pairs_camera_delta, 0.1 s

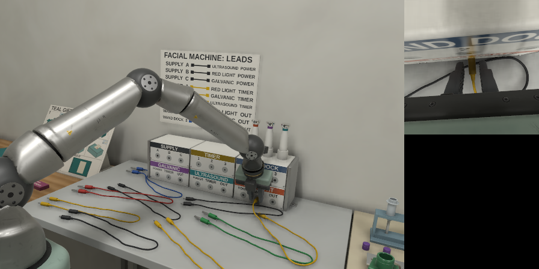R 181 211 1129, 16 77 61, 89 15 -42, 23. Base. Camera 509, 4 -97 -25

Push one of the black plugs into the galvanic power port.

position x=-4 y=-13 z=-10 rotation rx=-0.1 ry=+0.0 rz=+0.0 | base forward=+0 left=+0 turn_left=+0.0
